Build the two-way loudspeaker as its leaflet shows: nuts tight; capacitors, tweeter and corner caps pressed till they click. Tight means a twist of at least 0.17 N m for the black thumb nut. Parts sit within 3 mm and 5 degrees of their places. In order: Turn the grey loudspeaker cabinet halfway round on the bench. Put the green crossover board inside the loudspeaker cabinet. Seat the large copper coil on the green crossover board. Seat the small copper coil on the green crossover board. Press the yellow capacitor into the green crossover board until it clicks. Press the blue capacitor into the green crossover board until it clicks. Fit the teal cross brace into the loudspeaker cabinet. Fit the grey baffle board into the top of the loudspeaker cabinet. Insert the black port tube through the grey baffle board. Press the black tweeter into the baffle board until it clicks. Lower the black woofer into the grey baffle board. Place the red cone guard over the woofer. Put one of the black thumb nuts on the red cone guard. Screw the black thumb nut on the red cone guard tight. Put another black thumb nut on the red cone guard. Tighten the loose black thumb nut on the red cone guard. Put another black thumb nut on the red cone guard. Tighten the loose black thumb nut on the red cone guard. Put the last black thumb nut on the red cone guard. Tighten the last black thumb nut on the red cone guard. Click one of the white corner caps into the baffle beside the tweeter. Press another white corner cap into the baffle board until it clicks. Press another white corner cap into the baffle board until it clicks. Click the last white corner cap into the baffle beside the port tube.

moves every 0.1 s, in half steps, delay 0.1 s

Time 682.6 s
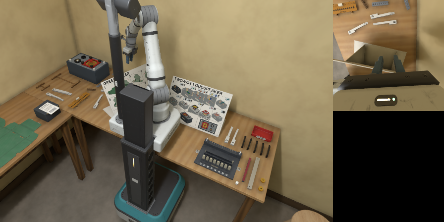C543 R448733622486599507549500587030e484619545

R600486444501502502500
R602488443501502502500
R601492441501502502500
R599494439502502503500
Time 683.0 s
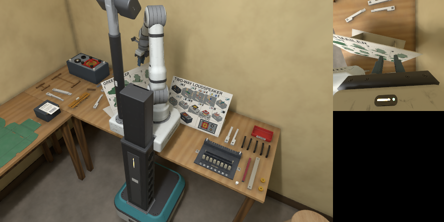C543 R469730610485598509551500586030e493615531

R598496438502504503500
R598498438502504503500
R597500436502502503500
R597502436501502504500
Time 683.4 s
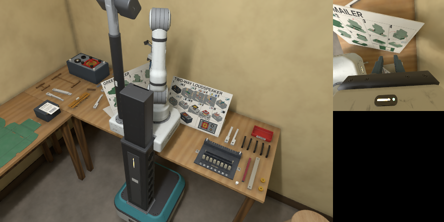C543 R489730597482598511553500585030e496613517

R599504435501504504500
R598508433502504503500
R596510435502504503500
R595510433502504503500
